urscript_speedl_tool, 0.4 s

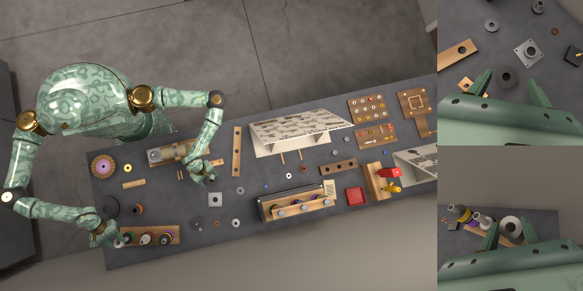R -446 1220 -296, 41 64 -65, -85 1 -52, 44. L -37 1331 -12, 35 85 -39, -74 0 -68, 74. Base. Camera 1405, 1 99 12, 100 -1 0

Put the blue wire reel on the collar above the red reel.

speedl(in_tool([-0.002, 0.000, 0.018, -0.01, -0.17, 0.00]), a=5) # right
rq_move(177) # right
speedl(in_tool([0.000, 0.000, 0.000, 0.00, 0.00, 0.00]), a=5) # left
rq_move(83) # left
set_base([0.000, 0.000, 0.000])
